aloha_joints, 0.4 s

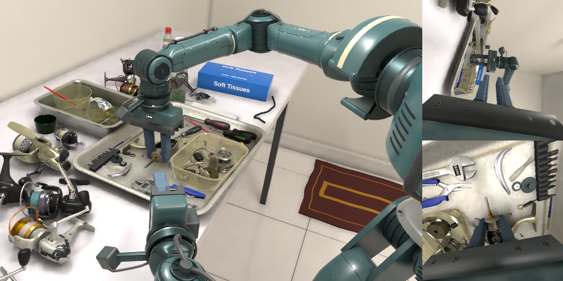R joints 56 81 -66 100 88 -86 -22, 379 -446 21, -9 5 -100, 64 -76 -9, 28. L joints 46 -1 -53 67 -61 52 -171, 450 -213 118, -18 -98 0, -1 0 100, 16. Torso joints 288. Camera 620 299 530, -38 -77 -51, -92 39 10
[0.804, -0.015, -0.931, 1.167, -1.063, 0.913, -2.982, 0.15, 0.984, 1.414, -1.150, 1.753, 1.529, -1.498, -0.382, 0.26, 0.288]

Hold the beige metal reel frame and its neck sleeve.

[0.804, -0.015, -0.931, 1.167, -1.063, 0.913, -2.982, 0.15, 1.035, 1.427, -1.105, 1.781, 1.551, -1.593, -0.373, 0.00, 0.288]
